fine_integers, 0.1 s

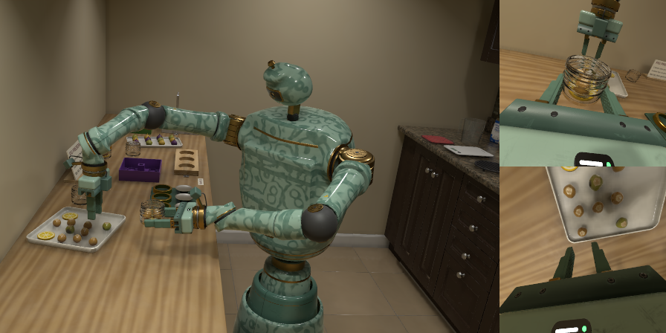R 633 -273 981, 0 0 -100, -83 -56 0, 33. L 544 -125 994, 62 -78 -12, -78 -62 1, 63. Base. Camera 1347 852 1596, -74 -59 -32, -65 76 10
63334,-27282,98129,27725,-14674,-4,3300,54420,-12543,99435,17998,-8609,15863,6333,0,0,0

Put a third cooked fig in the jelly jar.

63638,-27807,94757,27594,-14914,-15,3300,54396,-12572,99473,17971,-8604,15893,5335,-19,12,2
